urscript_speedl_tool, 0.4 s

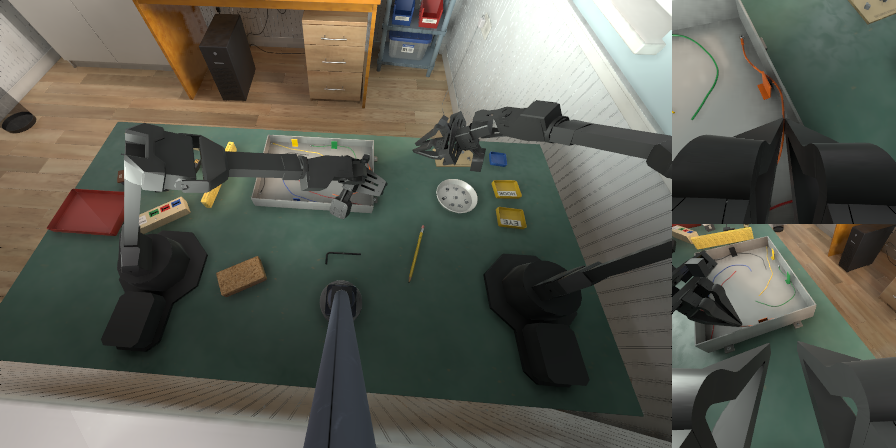R 224 514 486, -67 68 29, 39 0 92, 24. L 92 604 436, 37 82 43, 84 -10 -54, 2. Camera 647, 0 90 44, 100 0 0

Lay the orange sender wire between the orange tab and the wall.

speedl(in_tool([0.000, 0.000, 0.000, 0.00, 0.00, 0.00]), a=5) # right
rq_move(161) # right
speedl(in_tool([-0.039, -0.024, 0.031, -0.09, -0.03, 0.33]), a=5) # left
rq_move(247) # left
